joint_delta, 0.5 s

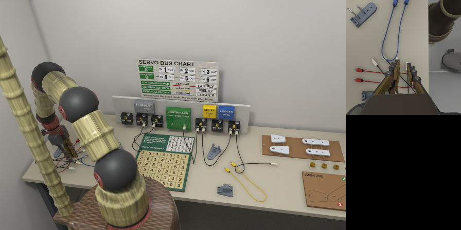R joints -56 46 35 65 -11 42 148, 410 494 82, 2 -18 -98, -100 -9 -1, 21. Torso joints 355. Base. Camera -543 -373 1264, 74 24 -63, 27 -96 -5

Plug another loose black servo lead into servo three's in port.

R485530497478515495515500 B500500500
